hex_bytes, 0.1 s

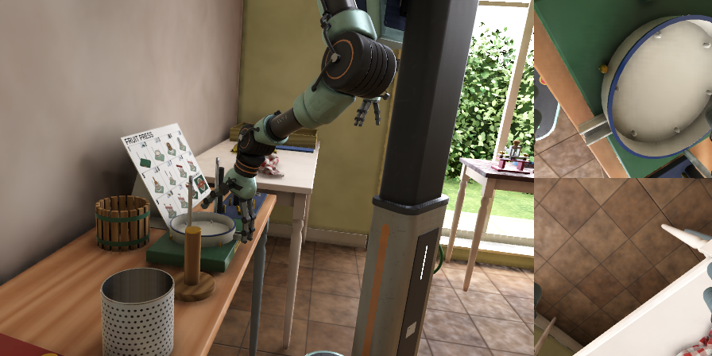R 455 161 1714, 0 100 0, -74 0 -67, 126, tips 0 -75 146, 12 74 147, -12 74 147. L -78 364 950, -28 94 20, -79 -35 50, 126, tips 0 75 145, 12 -74 147, -12 -74 147. Base. Camera 1228, 2 25 97, 100 -7 0

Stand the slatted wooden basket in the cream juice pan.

80080080080080080000080080080080080080080080080085384F7EB8138696D8000800800800800800800800800800800800800
